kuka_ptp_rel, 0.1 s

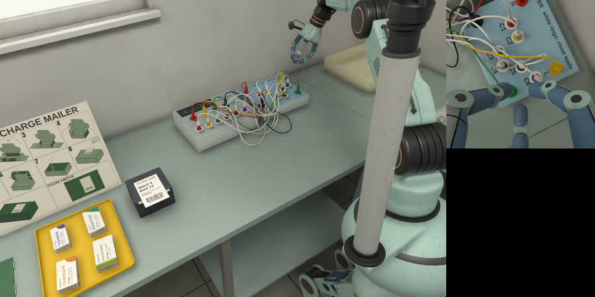R joints 26 43 53 28 77 25, 618 -190 200, 19 35 -92, 56 -81 -19, 23, tips 0 -20 146, 17 10 147, -17 9 146. Torso joints 269. Base. Camera -297 667 785, 67 -35 -65, -51 -86 -6

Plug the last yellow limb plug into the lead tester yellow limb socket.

PTP_REL {A1 0.81, A2 -0.90, A3 1.79, A4 1.68, A5 0.06, A6 5.16}
GRIP(23.0)
